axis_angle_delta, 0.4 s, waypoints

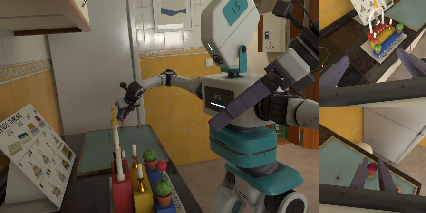R 426 -554 82, 19 -69 -69, -96 -27 0, 26. L 411 438 310, 50 -59 -64, -76 -64 0, 128. Base. Camera 713 867 450, -34 -92 -22, -93 36 -8

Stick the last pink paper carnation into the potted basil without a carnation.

right position: -0.3 0.0 -1.9; rotation: 0.72 0.69 0.04 0.3; gripper: 2.5
left position: 0.0 0.0 0.0
base: 0.0 0.0 0.0
